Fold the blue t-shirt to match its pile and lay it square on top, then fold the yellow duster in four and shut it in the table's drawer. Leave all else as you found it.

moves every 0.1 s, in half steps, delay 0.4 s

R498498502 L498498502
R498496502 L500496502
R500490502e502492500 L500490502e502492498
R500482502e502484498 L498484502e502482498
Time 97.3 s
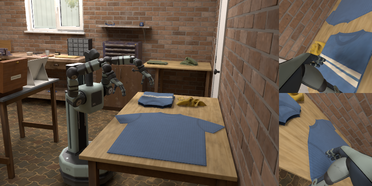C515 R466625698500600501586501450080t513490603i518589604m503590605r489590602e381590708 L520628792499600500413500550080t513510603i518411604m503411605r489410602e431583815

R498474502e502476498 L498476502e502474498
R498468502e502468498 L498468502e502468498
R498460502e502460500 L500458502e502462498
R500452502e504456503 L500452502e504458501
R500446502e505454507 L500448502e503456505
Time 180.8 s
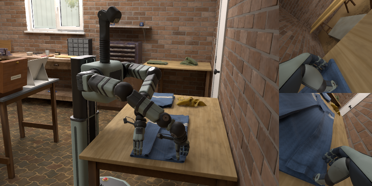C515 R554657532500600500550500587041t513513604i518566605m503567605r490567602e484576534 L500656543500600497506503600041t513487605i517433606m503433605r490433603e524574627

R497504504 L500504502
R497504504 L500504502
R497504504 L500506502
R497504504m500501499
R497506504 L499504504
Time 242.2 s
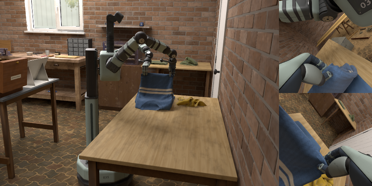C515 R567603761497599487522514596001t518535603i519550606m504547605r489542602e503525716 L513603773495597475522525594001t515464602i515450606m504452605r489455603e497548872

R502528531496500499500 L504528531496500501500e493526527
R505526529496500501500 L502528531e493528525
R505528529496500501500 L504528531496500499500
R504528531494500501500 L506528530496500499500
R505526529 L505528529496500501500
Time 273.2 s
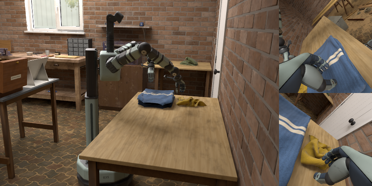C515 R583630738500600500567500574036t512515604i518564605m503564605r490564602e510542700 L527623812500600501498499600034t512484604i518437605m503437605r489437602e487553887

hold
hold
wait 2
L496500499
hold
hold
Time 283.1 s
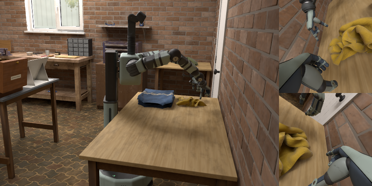C515 R634640737500600500580500560060t513490603i513589604m505536566r491533557e562552693 L628640793500600500455500589039t512487604i518435605m503434606r489434602e555568836

R479492512500496500500t500502501 L499500494500494498500
R477492514500496500500t500503501i500497501 L499502494500494498500i500499500m500499500
R474492519500496500500 L499500494500494500500
R471494523500494500500t500504500i500496500 L500502490500492500500t501501500r500499500
R469494525500494500500t500507502i500493502m500500499r500501499 L500502490498492500500
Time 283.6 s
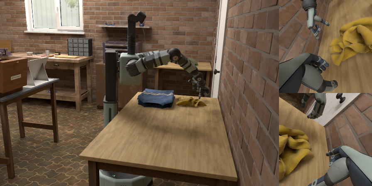C515 R632639738500600500579500561058t513491604i513587604m505536563r491533556e561550693 L628640792500600500453500588039t512487604i518435605m503434606r489434602e555568836

R466496526500494500500t500501500i500499500m500501500 L502504490498492500500i500499500
R466496530500494500500t500502500i500498500 L502504488500492500500t500501500
R465496534502494500500i500499499 L503504486500492498500m500499500
R463496534502494500500t500502500i500501499 L501504486500490498500
R463496536500494500500t500503499i500500498m500499500e500498512 L502506488500490500500t500501500r500499500
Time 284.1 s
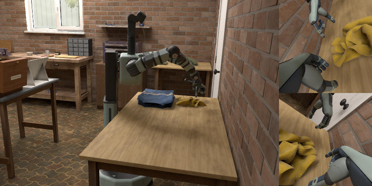C515 R624638744500600500576500565048t513498605i513581606m505536562r491534555e560547694 L629641790500600499447501585041t513487604i518434605m503434606r489433602e555568836

R462498539i500497498 L501506486498492500500
R460500539500496500500t500503499i500496498 L503506486498492500500i500499500
R459498541500494500500t500505500i500500499 L503506486500490500500
R459502541500494500500t500506500i500498500 L501506484500490498500t500501500m500499500
R461506543500496500500t500505500i500496500 L501506482500492498500
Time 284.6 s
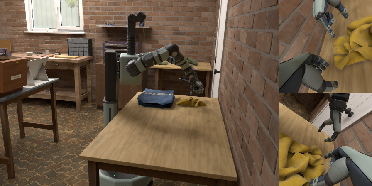C515 R615637754500600501573500569043t513501605i513576607m505537563r491534555e559544697 L630643787501600499440501580043t513488604i518433605m503433606r489432602e556570834

R463510544500496500500t500505500i500494500 L503508484500492500500r500499500
R465514544500496500500t500504500 L503508484500492500500
R465516544500496500500t500504500i500496500 L501508484500492500500
R465516542500496500500t500502500i500497500 L501508484498492500500
R468516539t500511499i500488499m500500498r500500499 L500508488500494498500i499499500
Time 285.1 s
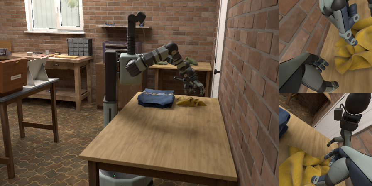C515 R605638766500600500570500572034t513507604i513571605m505536563r491534555e558542703 L631645783501600499434502575044t513489604i518432605m503432606r489432602e557571833

R472516537500498500500t500501500i500498500m500501500r500500501 L500506488500496498500
R476514532500496500500t500501500i500498500 L500504488500496500500i500499500
R479512526t500499500i500503500m500500501 L500504490500496500500
R484506517 L500502492500496500500
R493502507 L499500496
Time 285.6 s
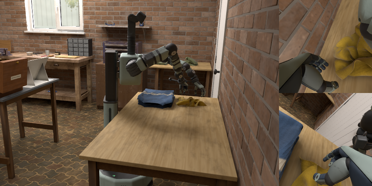C515 R597643777500600500567500574020t513516604i513561605m505536562r491534555e558544712 L633647779502600499429502570045t513489604i518432605m503432606r489431602e558573830

hold
hold
hold
R496504499 L498502500t500501500
R496512499 L498508498m500499500r500499500
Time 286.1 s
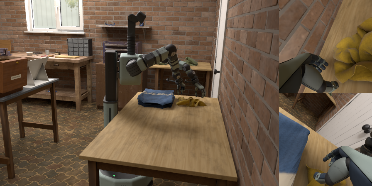C515 R593645783500600500566500575022t513515604i513564605m505536562r491534556e558546718 L633648777502600498427502568045t513489604i518431605m503432606r489431602e558574828

R498520502500502500500 L496514497
R498526502 L496516497
R496528501 L498520498500500498500
R495528503502502500500 L498520498t500501500i500499500
R495528503 L498518498
R496526501500502498500 L498516498500502500500
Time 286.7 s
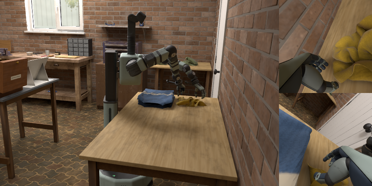C515 R593649783500600500567500575022t513515604i513564605m505536562r491534556e558548719 L633651777502600498427502568046t513490604i518431605m503431606r489431602e559575828

R498520500 L496514499
R498516500500502500500 L496510499
hold
R498502500 L498500498
hold
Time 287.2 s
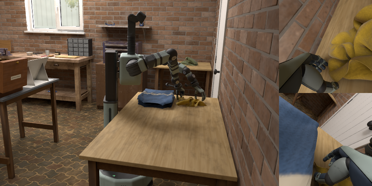C515 R592656784500600501568499574022t513515604i513564605m505536562r491534556e560554721 L633656777502600498427503569047t512491604i518431605m503431606r489431602e559579826

hold
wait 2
R498502500 L496500499
L496502499
R496502497 L498502500
R496502497 L498502498
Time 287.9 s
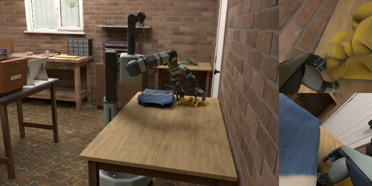C515 R592658784500600501568500573022t513515604i513564605m505536562r491534556e560556722 L633658777502600498427503569047t512491604i518431605m503431606r489431602e559580826

R498504498t500501500i500499500 L496502497t500498500i500502500m500501500r500502500
Rt500503500i500498500r500500499 L496502497t500495500m500502500r500505500
R498504498t500511499i500491499m500500498r500500498 L498502500t500498500i500501500r500501500
Rt501519496i502483496m500500497r500500497 L498502500i500501500
Rt502527493i503477493 L498502498t500499500i500502500m500502500r500501500
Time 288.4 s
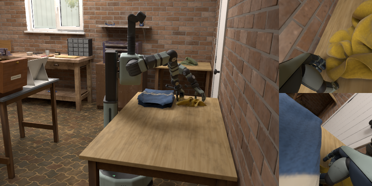C515 R592659784500600501568500573022t513515604i513564605m505536562r491534556e560556722 L633658777502600498427503569047t512491604i518431605m503431606r489431602e559580826

R498502500t499495501i499506501m500500502r500499502 L498504498t500497500r500504500
Rt499490503i498510503 Lt501490499i500505500m500503499r500506500
R498500500t499486503i498512503m500500502r500500502 L498502500t501479496i500510498m500506498
Rt499489502i499506502 Lt503469491i499516497m501509498r500503500
Rt499490502i499505502 Lt502480495i499511498r500504500
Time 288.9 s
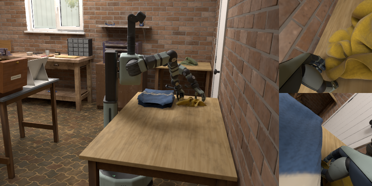C515 R592660784500600500568500573000t514532601i515548602m505536560r491534553e561557722 L633659777502600498427503569042t512489604i518433605m503434606r489433602e559581825

R497504495t499491501i499504501 L498498498t500498500i500503500m500504500r500506500
Rt499493501 L498500498t499508504m500502501r500507500
R497504495 Lt499509504i500498501m500502501r500506500
Rt500496501 L498502500t499507503i500498501r500504500
R497502495t500497501 Lt499505502r500503500
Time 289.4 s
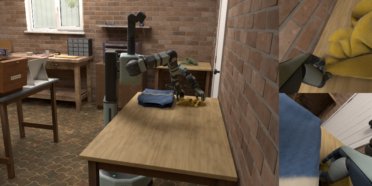C515 R592659785500600501568499573015t513519605i513559606m505536562r491534556e560557722 L633659777502600498427503569003t515462599i517448603m504443604r489441602e559581825

Ri500499500
Rt500502500i500496500 Lt499505502i500499501
R498504498t500506499i501493499 Lt499507502i500498501m500499501r500498500
Rt501512497i502489497m500500498r500500498 Lt499510502i500496501m500496501r500493500
R498502498t500504499i500499500m500501500r501500500 Lt499512501i500494500m500494500r500491500
Rm500500501r500500501 Lt499512501r500493500
Rr500500501 Lt499512501
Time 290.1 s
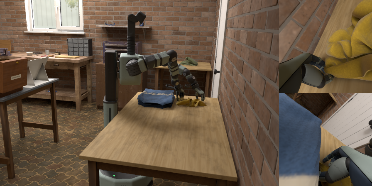C515 R592659784500600501568500573018t513518605i512560606m505536562r491534556e560557722 L634659776502600498427503569011t514469603i517445605m504445605r489449602e559581825

R498502500t499498501i499504501 L496504501t499512501
Rt499498500i499504500 Lt499511501
Rt500499500i500501500 Lt500504501i500501500m500501500r500502500
Rt500500501 L498504502t500499500m499500500r500504500
Rt500501500 Lt501489498i500505499m500502499
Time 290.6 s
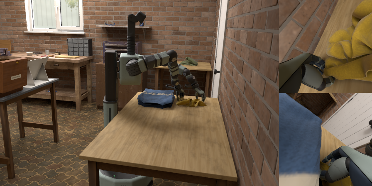C515 R592659784500600501568500573009t513523604i513554605m505536562r492534556e560557722 L634659776502600498427503569025t513477603i517440605m504439605r489440602e559581825

Rt501507499i501494499m500500499r500500499 Lt502479495i500510498m500505499
Rt500501500i500499500m500501500r500500499 Lt502476493i500512497m500506499
Ri499501500r500499500 L498500500t501484495i500509498m500506499r500503500
Rt500501500i499501500 Lt498514504i500494502m500499501r501500500
R498500500t500505499i500496499m500500499r500501500 L498500500t499513505i500494502r500501500
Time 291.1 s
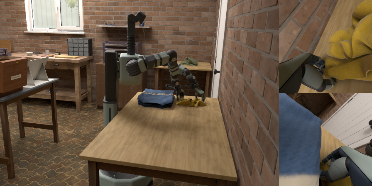C515 R592659784500600501568500573011t512523605i513556605m505536563r492534556e560557722 L634659776502600498427503569027t513480604i517441605m503440605r489442602e559581824

Rt501511497i502490497m500500497r500500498 Lt499506503i500498501m500499501r500504500
R498502498t501516495i502486495r500500497
Rt501511497i502490497m500500497 L496504499t499505502i500498501m500499501
R498502498t501506498i501495499m500500497r500500498 Lt499509502m500499501r500496500
R498498498t501503499i500497500r500500498 L498498500t499511502
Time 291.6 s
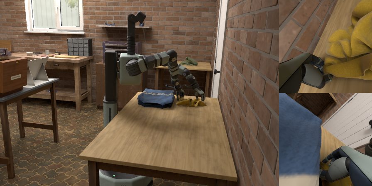C515 R592659784500600500568500573008t513524604i513553605m505537562r492533555e560557722 L634659777502600498427503569012t513470602i517447604m503444604r490444602e559581825

R498498500t501504499i500497500m500500497r500500498 Lt500512502
Rr500500498 Lt500510501
Rt501505499i501496499m500500498r500500498 L496502499
Rt501506499m500500498r500500498 L496502499
Rm500500498r500501498 Lt500503500
